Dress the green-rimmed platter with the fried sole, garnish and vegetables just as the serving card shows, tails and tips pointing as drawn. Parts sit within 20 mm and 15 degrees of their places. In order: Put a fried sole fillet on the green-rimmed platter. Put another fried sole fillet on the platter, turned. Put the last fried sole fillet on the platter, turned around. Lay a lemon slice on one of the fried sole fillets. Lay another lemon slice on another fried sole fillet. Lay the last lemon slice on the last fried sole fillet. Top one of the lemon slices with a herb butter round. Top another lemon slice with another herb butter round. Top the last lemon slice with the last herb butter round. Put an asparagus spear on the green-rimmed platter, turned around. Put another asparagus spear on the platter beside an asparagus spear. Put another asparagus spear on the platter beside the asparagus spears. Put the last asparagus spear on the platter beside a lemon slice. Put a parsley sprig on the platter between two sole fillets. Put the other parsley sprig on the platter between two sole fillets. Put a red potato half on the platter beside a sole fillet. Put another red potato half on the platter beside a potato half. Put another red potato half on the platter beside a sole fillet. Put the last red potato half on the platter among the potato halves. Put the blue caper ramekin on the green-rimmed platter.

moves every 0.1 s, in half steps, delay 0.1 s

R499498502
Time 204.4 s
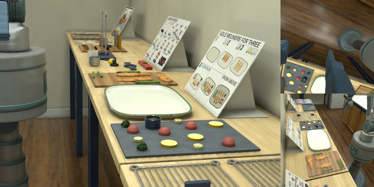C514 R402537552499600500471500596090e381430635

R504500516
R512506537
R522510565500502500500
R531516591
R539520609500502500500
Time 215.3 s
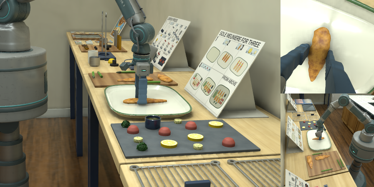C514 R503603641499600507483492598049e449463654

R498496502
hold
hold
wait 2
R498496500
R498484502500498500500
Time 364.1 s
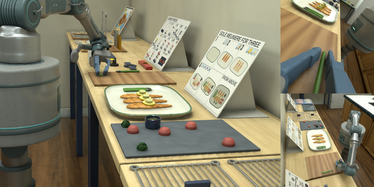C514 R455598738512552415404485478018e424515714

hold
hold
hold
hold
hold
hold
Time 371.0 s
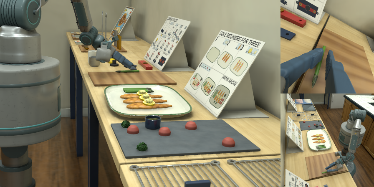C514 R492593767581558511524484404012e423479706

hold
hold
R500502498500502500506
R502508500500504500500
R502514500
R500516500
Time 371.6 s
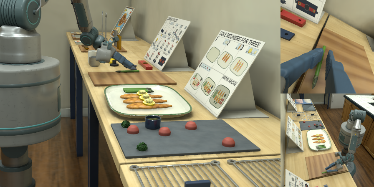C514 R493595768581558509522484404018e423481707

R498518498
R499516496
R498506498
hold
hold
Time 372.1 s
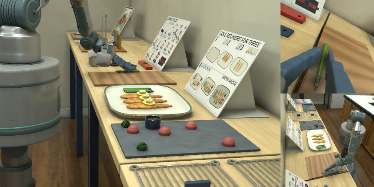C514 R493598768581558509522484404018e423484708

R498500498500500500488
hold
hold
hold
hold
hold
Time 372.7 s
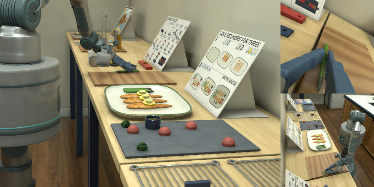C514 R493598768581558509522484404009e423484708

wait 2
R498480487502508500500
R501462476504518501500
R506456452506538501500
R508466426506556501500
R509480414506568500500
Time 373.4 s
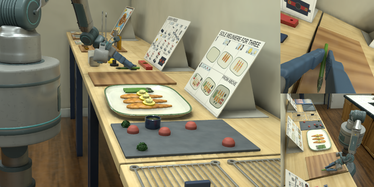C514 R494592760581558494502487401009e423480706

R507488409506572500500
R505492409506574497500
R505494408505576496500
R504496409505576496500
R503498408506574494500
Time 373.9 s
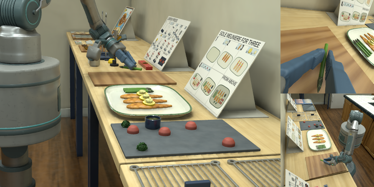C514 R496589735558559444434494425010e431486706

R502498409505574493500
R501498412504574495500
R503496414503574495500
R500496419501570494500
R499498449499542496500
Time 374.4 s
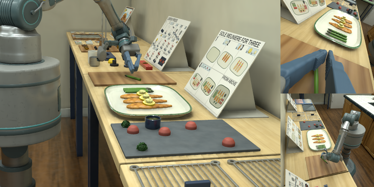C514 R497589712514559421401501484003e447492700

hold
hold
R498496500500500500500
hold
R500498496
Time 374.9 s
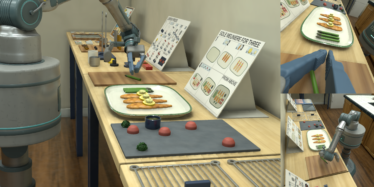C514 R497589710509559420401502490003e449493699

hold
R498490498502500500540
R496472500506500501540
R496462504516500502540
R493466509534500504540
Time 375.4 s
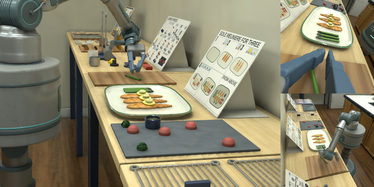C514 R496585711509563423401502490041e448486697

R491478513548500505539
R488488517557500508500
R490496521561500509500
R490498521562500507500
R490500519558500506500
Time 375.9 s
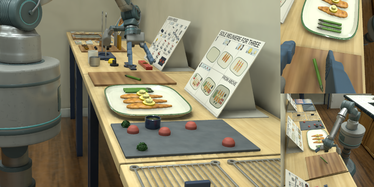C514 R494583715505591459401501490080e446461682

R490498517552500506500
R492498515544500505500
R495498511534500504500
R495498506524500505500
hold
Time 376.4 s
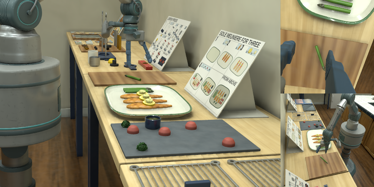C514 R492584720500600499401500489080e446451672

hold
R498496500
hold
hold
R500496500490494499460
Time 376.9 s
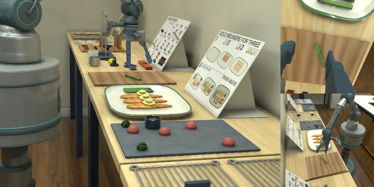C514 R492584720500600500401500489080e446451671

R500494502476486500460
R499496506462476500460
R501496508450470497460
R502496511442464492471
R506494511439460487500
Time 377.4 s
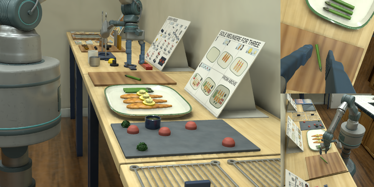C514 R493583722504595469404495471034e445463685

R508498510440460484500
R509504512443460482500
R508518512450462481500
R506530510458468481500
R504540505473478486500
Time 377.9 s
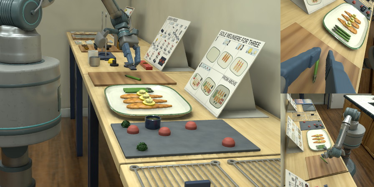C514 R495585726534567434418486444019e438486703

R502544501487488491500
R500528497
R498508496498498499500
hold
hold
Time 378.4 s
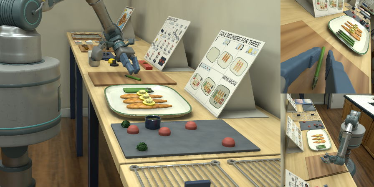C514 R496593727543558430422484439019e437493706

R498498499
hold
R500500497
R501504498
R503510500500502500500
R501516498
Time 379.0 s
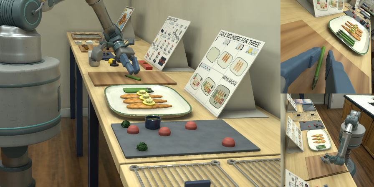C514 R496594727543558430422484439019e437495706

R500518497
R498518496
R500512497
hold
hold
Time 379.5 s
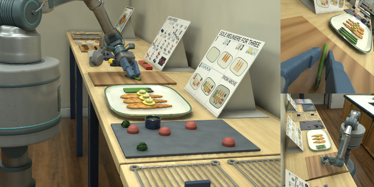C514 R496598727542558430422484440019e437499707

R500502497502500501491
R500502497502500501491
R500502497502500501491
hold
R500502497501500498495
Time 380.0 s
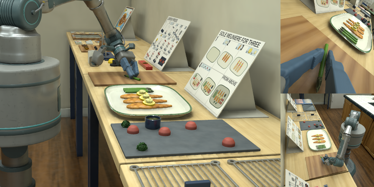C514 R496598727542558430422484440010e438499707

hold
hold
hold
hold
hold
R498482489500506500500
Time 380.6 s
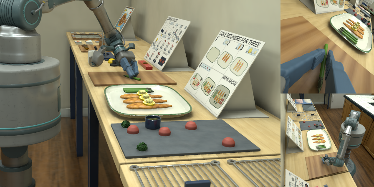C514 R496598727542558430421485440008e437499707

R499462477501516498500
R500456454503536495500
R500466433505556492500
R500482441504552493500
R498492471
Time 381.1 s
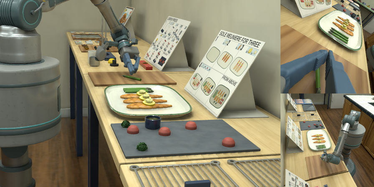C514 R497591717522559422406490466001e445494702

R496496493
hold
hold
R499478498504500501540
R496460499510502501540
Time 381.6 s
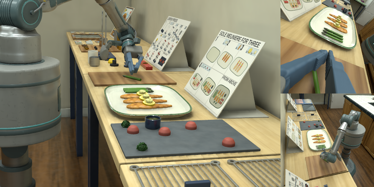C514 R496590715517559421405490472001e445493701

R491458504528502504540
R486470506545504508540
R485482510557504511540
R482492512561504512500
R484498514561504512500
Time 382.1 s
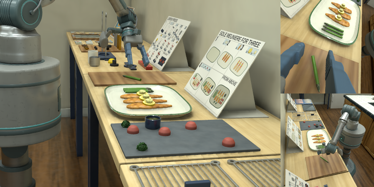C514 R494583717511584446404494471078e444467688

R484498514559504511500
R486498513553502510500
R487498509545502510500
R490498508535502508500
R493498504526500505500
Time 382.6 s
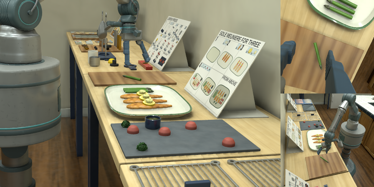C514 R490583721502600491404499472079e444452674

R496498501516500502500
hold
hold
hold
hold
hold
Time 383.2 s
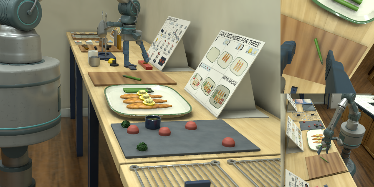C514 R489584722500600500404500472079e445450672

hold
R496498499
hold
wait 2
R501500496488494498460
R503504497474486496460
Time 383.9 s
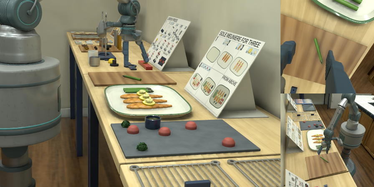C514 R489584721501600494405499469078e444451673

R506510502461478492460
R510514501450474486460
R513514500443470482471
R514514501442466479500
R514512502443464475500
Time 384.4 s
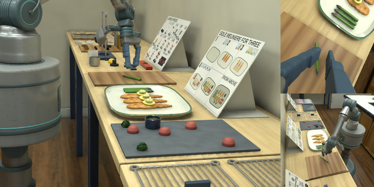C514 R493588722518588455414492449018e442468691

R514510503447464472500
R514510504453468474500
R512510503459472475500
R509512502470478480500
R506512502479482485500
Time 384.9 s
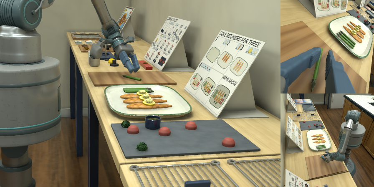C514 R496591724549557435428485432018e435487705

R503506500
hold
R499498496
hold
hold
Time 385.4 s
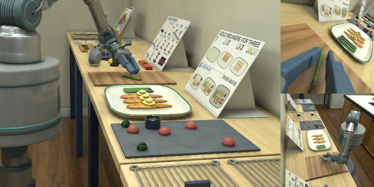C514 R497593724554553434431484430018e434490706

hold
R499502501
R499508501
R499514501499502499500
R499518499
R499518499
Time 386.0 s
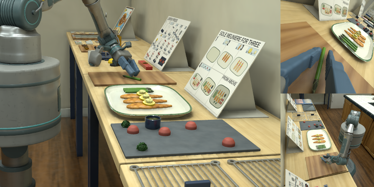C514 R497597725554552433430484431018e434494707

R498516496
hold
hold
R499502499501500501489
hold
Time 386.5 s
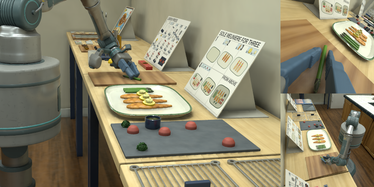C514 R497598725554552434430485431018e435496708

R497502497
hold
hold
hold
R498482490500506500500
R497464480501514499500
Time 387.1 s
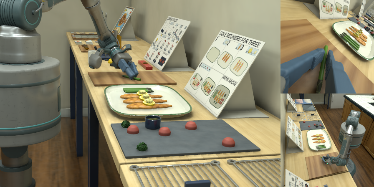C514 R497598725554552433429484431009e435495707

R500458462503532497500
R500466442504552495500
R502478431504564495500
R499486427503568495500
R496490429501570494500
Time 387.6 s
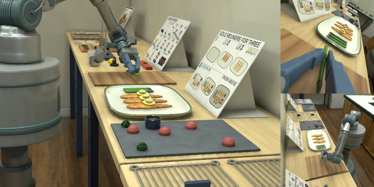C514 R497590710519553417405489471009e446494701

R495492430500570492500
R496494431499568492500
R497496430498568494500
R499496432497568494500
R499498434497568495500
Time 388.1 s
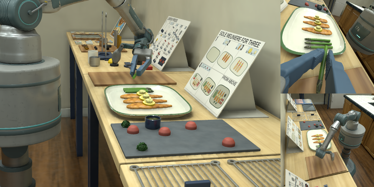C514 R496589692469553421406497535009e464497689

R499498436497570493500
R500500436496570493500
R500502438495568496500
R500504439494566497500
R503508443495562496500
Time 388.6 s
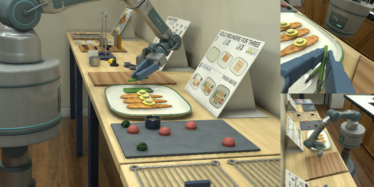C514 R497590676429553453447504584009e479495668

R502512449495558497500
R502522459495548497500
R503530469496536499500
R500532484498518499500
R497528493
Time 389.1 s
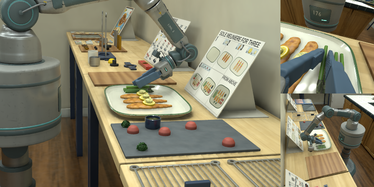C514 R498596666417552481483508598009e487497653

R496516499
hold
hold
hold
hold
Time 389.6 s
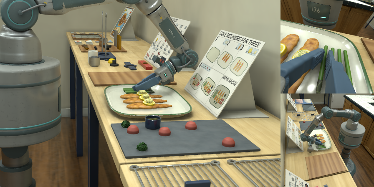C514 R497599666417553481483508598009e488498653

R498498500
R498498502
hold
hold
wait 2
R498498498500502500503
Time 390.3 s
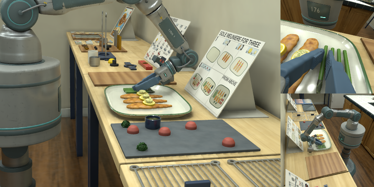C514 R497599666417553481483508598009e488499654

hold
R498496498
hold
R498484500
R498464500
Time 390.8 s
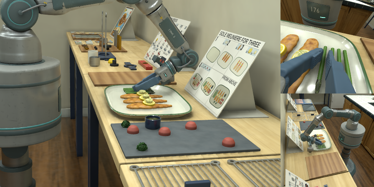C514 R497598666417552482483508598013e487498653

R498448479503502494500
R495444444505506485500
R495454410508512475500
R493474388509514469500
R495490376508516467500
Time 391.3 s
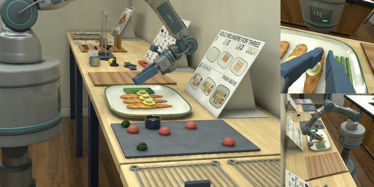C514 R497588652424564489491505599012e483473639

R495498373507516464500
R496502374506516464500
R496502374504516464500
R495500374503518464500
R496500374501518462500
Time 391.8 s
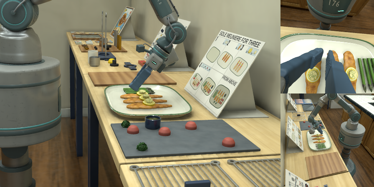C514 R495588618448585505508498600013e472454613

R497500373498518462500
R497500373498520464500
R498502374496520464500
R497504374494520464500
R497506385494518468500
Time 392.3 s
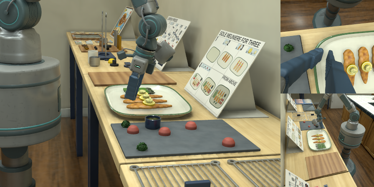C514 R495589584481597513525492597013e458444591

R496510400493516473500
R498518421494512478500
R498526449496508484500
R500524472
R498512489496502498500
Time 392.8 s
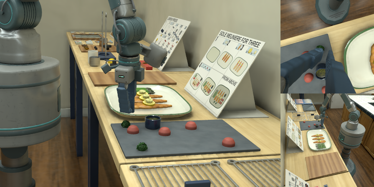C514 R494594563503599511534489593013e454446580

hold
hold
R498498501
hold
hold
R499498503
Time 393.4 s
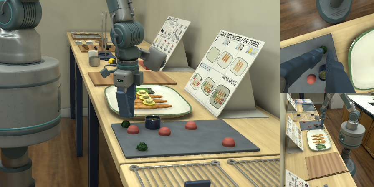C514 R494595562503599510535490593013e454446580

R500498504
hold
R497498502
hold
R497498502502500499525
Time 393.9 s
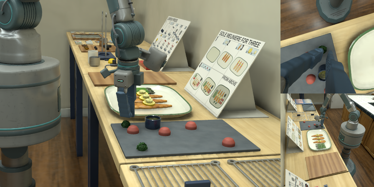C514 R494595562503599509535490593013e455446580

R497498502
R495500503
R493502504
R494504506
R495514503
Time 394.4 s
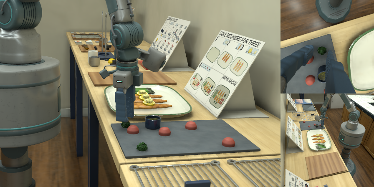C514 R494596563504599510535489593037e455447579

R497526502
R497528502
R497522502
hold
R498500501
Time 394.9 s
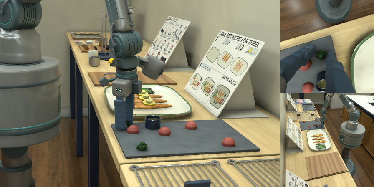C514 R493602563503599510535489593037e458451577

hold
hold
R498498501499500498484
hold
R498498501500500500500
hold
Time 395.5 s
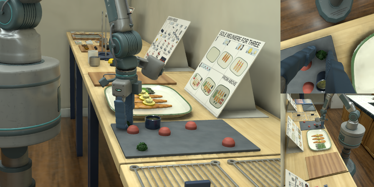C514 R494602563504599510535490593026e458451577

hold
R497498502500500500491
hold
hold
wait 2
R497476507500498500500
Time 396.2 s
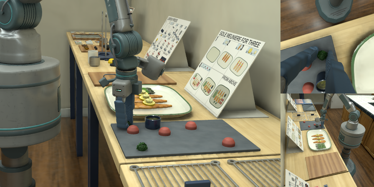C514 R494602563504599510535490593026e458451577

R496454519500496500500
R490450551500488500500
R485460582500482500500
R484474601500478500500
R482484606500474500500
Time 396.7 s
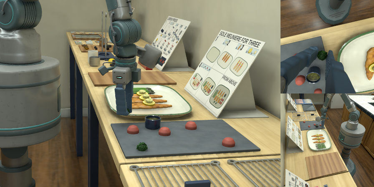C514 R492593576503600509525490596026e454441590

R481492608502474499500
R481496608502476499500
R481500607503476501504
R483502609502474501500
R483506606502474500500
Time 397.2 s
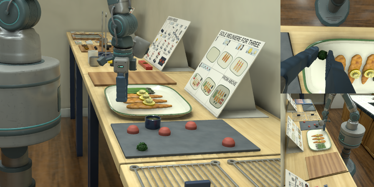C514 R487592605500600509501491600025e455438607

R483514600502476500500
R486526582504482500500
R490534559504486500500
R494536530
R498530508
